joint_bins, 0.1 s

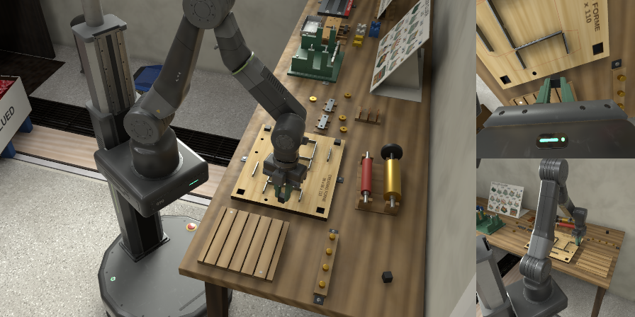R joints -31 34 101 0 45 -76, 456 163 60, 0 0 -100, 96 29 1, 19. Torso joints 474. Base. Camera 1048 -541 1039, -55 49 -68, 67 74 0

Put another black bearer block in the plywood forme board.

125 120 143 128 120 123 0 128 128 128 128
